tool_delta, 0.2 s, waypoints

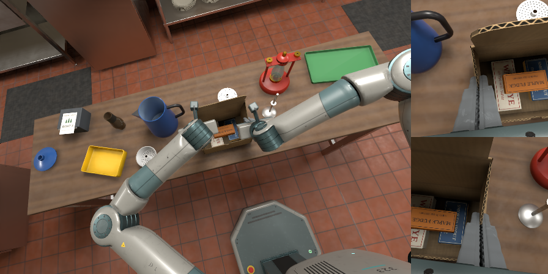R 91 767 327, -12 82 56, 98 1 20, 2. L -107 747 294, -11 90 43, 97 -1 25, 2. Base. Camera 911, -10 94 32, 99 11 0

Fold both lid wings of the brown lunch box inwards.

R481496509499522505498 L479502509500521495498
